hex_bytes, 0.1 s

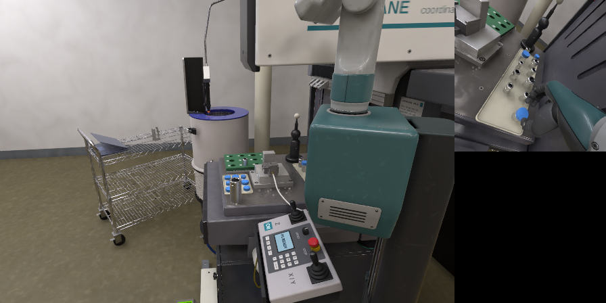R 465 526 1023, 0 100 0, 6 0 100, 31, tips 15 24 124, 24 70 125, 6 70 125, -10 40 66, -22 40 59. Base. Camera 610, -1 36 93, 100 3 0

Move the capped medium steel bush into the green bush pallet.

7FD80080A800800800AA8800800800800812800800800800800800800800800800800800800
